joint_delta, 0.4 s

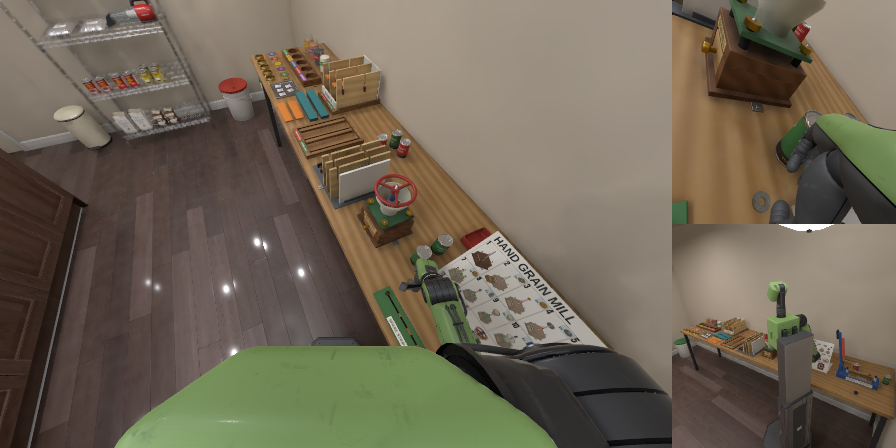R joints -20 18 107 -53 29, 371 -272 50, -1 0 -100, 95 -30 -1, 20, tips 17 22 106, 17 71 108, 6 43 74, -10 40 66. Torso joints 922. Base. Head 0 58. Camera 119 0 803, 53 0 -85, 0 -100 0

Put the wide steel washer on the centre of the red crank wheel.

R500498487516496501t500500500i500500500m500500500r500500500 B500500500
